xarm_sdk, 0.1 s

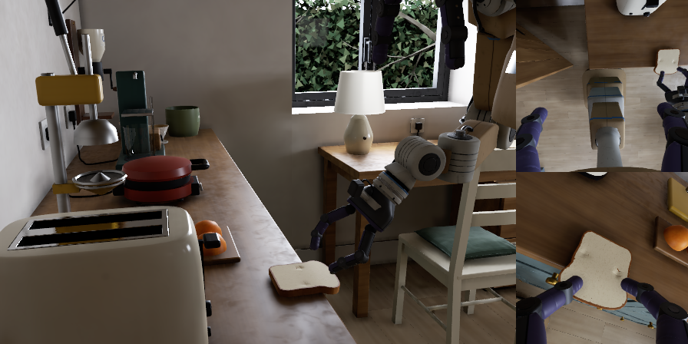R 328 -280 50, 68 -7 -73, 26 -91 33, 45, tips 0 -31 146, 0 30 146. L 346 14 404, 0 0 -100, 0 -100 0, 126, tips 0 75 146, 0 -74 147. Camera 599 473 412, -19 -95 -25, -98 20 -2
right.set_servo_cartesian([327.6, -280.1, 49.5, 155.4, -37.0, 31.4])
right.set_gripper_position(301)
right.move_thumb(0.0, -31.0, 145.7)
right.move_index(0.0, 30.3, 146.4)
left.set_servo_cartesian([346.0, 13.5, 403.8, -179.9, 0.1, 0.0])
left.set_gripper_position(850)
left.move_thumb(0.0, 74.6, 146.0)
left.move_index(0.0, -74.1, 146.5)

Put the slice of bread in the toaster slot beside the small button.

right.set_servo_cartesian([315.5, -280.6, 50.5, 142.9, -36.8, 52.5])
right.set_gripper_position(303)
right.move_thumb(0.0, -31.0, 146.2)
right.move_index(0.0, 30.7, 146.4)
left.set_servo_cartesian([346.4, 13.4, 403.7, -179.9, 0.0, 0.0])
